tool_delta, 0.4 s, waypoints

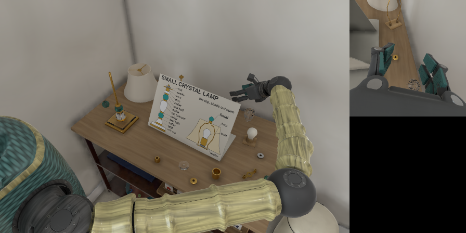R 291 753 896, -44 64 63, 82 0 58, 71. Base. Camera 943, -2 71 70, 100 3 0

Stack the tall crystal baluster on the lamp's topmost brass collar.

R413558521487500510500 B500500500
